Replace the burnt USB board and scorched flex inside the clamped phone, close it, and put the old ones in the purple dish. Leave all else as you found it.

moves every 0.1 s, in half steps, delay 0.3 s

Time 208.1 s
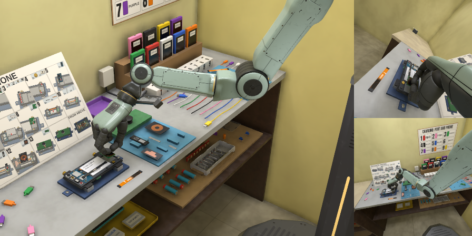C532 R450708529488598487431482429000t520544629i525566632m508554576r486551567e560658558

R511510406500496496500
R511522414500498496500
R507538440500498496500
R506552468500498496500
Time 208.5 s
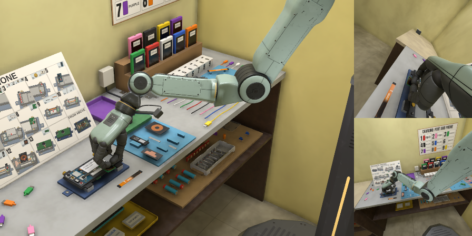C532 R452708510492599488433486428000t520544629i525566632m508554576r486551567e559657551

R502546490
R500532500t505514492i503487492
R500516502t502505498i501495498
Rt499500500i500501500
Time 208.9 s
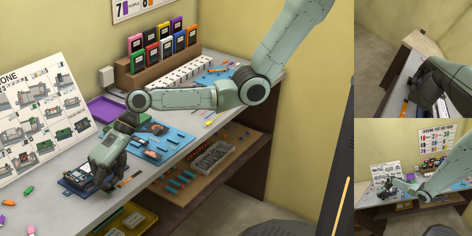C532 R454716498495599489433489427000t520544629i525566632m508554576r486551567e557656548

Rt500499500
Rt500498500i500501500
Ri500502500
Rt499495500i499504500
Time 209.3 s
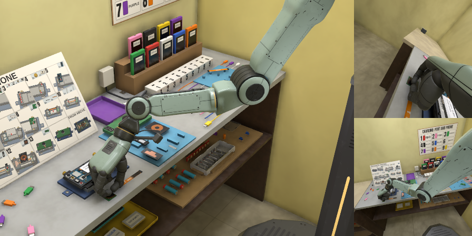C532 R454720498495599488433488427000t521544629i525566632m508554576r486551567e556656548

Rt500494500i498509500m500499504r500499504
Rt501496500i499509500m500498508r500497507
Rt502499500i499507499m500498509r500497508
R500498500i500503499m499499508r500499507
